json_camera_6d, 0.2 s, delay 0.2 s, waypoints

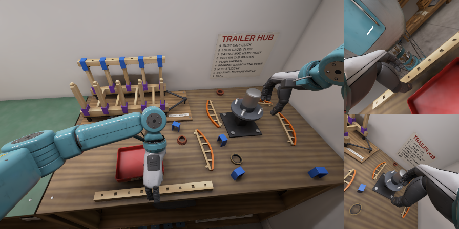R 304 -33 477, 0 70 72, 6 -72 70, 50, tips 15 14 124, 21 79 126, 4 79 125. L -58 223 486, 0 70 71, -9 -71 70, 51, tips 15 -13 124, 21 -80 126, 4 -80 125. Base. Head 3 46. Camera 560, 0 -70 -72
{"right": {"position": [0.304, -0.033, 0.477], "rotation": [-0.998, -0.037, 0.042, 0.056, -0.717, 0.695], "gripper": 0.050, "thumb": [0.015, 0.014, 0.124], "index": [0.021, 0.079, 0.126], "middle": [0.004, 0.079, 0.125]}, "left": {"position": [-0.058, 0.223, 0.486], "rotation": [-0.996, 0.062, -0.065, -0.090, -0.711, 0.697], "gripper": 0.051, "thumb": [0.015, -0.013, 0.124], "index": [0.021, -0.080, 0.126], "middle": [0.004, -0.080, 0.125]}, "base": [0.000, 0.000, 0.000], "head": [0.051, 0.800]}

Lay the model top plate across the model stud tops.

{"right": {"position": [0.304, -0.033, 0.477], "rotation": [-0.998, -0.037, 0.041, 0.056, -0.717, 0.695], "gripper": 0.050, "thumb": [0.015, 0.014, 0.124], "index": [0.021, 0.079, 0.126], "middle": [0.005, 0.079, 0.125]}, "left": {"position": [-0.057, 0.228, 0.490], "rotation": [-0.996, 0.068, -0.062, -0.092, -0.712, 0.696], "gripper": 0.051, "thumb": [0.016, -0.013, 0.124], "index": [0.021, -0.080, 0.126], "middle": [0.004, -0.080, 0.125]}, "base": [0.000, 0.000, 0.000], "head": [0.043, 0.799]}
